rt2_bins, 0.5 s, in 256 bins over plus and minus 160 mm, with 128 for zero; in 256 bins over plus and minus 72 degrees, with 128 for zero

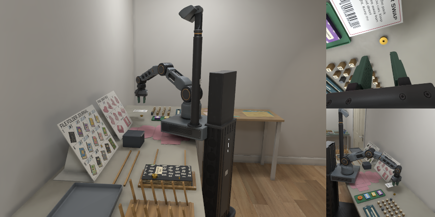R 636 -152 141, -1 0 -100, 90 45 -1, 36. Base. Camera -780 1521 581, 56 -80 -22, -81 -58 1

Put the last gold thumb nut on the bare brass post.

0 137 117 72 128 128 134 158 128 128 128
